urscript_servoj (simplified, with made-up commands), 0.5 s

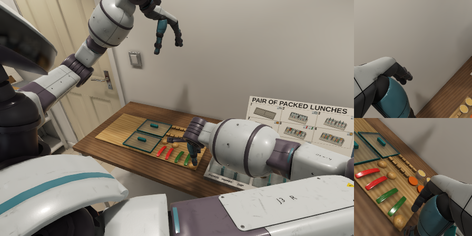R joints 108 42 -107 125 44 -58 65, 581 -9 75, -3 -3 -100, 84 55 -4, 21, tips 21 29 153, 23 87 155, 8 55 93. L joints 101 44 -42 106 62 -108 43, 720 240 488, 0 0 -100, -100 0 0, 119, tips 22 14 152, 30 -130 154, 6 -130 154. Torso joints 499. Base. Camera 88 -388 716, 59 57 -57, 66 -75 -6
right: servoj([1.8787, 0.7277, -1.8712, 2.1812, 0.7766, -1.0084, 1.1342])
right: rq_move(210)
right: set_thumb([0.021, 0.029, 0.153])
right: set_index([0.023, 0.087, 0.155])
right: set_middle([0.008, 0.055, 0.093])
left: servoj([1.7677, 0.7755, -0.7402, 1.8455, 1.0781, -1.8826, 0.7536])
left: rq_move(0)
left: set_thumb([0.022, 0.014, 0.152])
left: set_index([0.030, -0.130, 0.154])
left: set_middle([0.006, -0.130, 0.154])
set_torso([0.499])
set_base([0.000, 0.000, 0.0000])

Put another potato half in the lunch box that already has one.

right: servoj([1.8855, 0.6928, -1.8860, 2.1359, 0.8602, -0.9563, 1.0258])
right: rq_move(208)
right: set_thumb([0.021, 0.028, 0.153])
right: set_index([0.023, 0.088, 0.155])
right: set_middle([0.008, 0.054, 0.093])
left: servoj([1.7664, 0.7763, -0.7397, 1.8450, 1.0785, -1.8811, 0.7532])
set_base([0.000, 0.000, 0.0002])
